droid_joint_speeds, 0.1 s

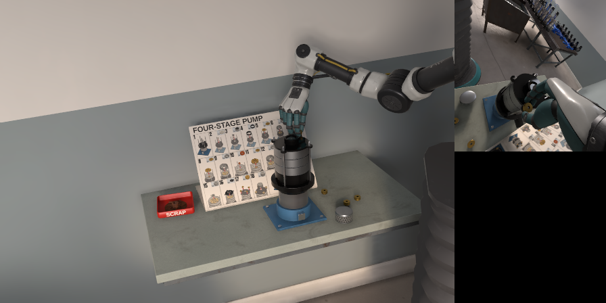R joints 40 39 66 69 -105 -76, 495 -431 280, 0 0 -100, 30 96 0, 19, tips 15 29 124, 24 63 126, 6 63 125, -10 41 66, -22 39 59. Torso joints 446. Base. Camera 247 947 880, 31 -85 -43, -95 -30 -9

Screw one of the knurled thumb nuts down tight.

[-0.05, 0.03, 0.07, 0.04, 0.05, 0.10, 0.82, -0.002, 0.021, -0.009, 0.000, 0.000, 0.000, 0.000, 0.000, 0.000, 0.000, 0.000, 0.000, 0.000, 0.000, 0.000, 0.000, 0.000, 0.000, 0.00]
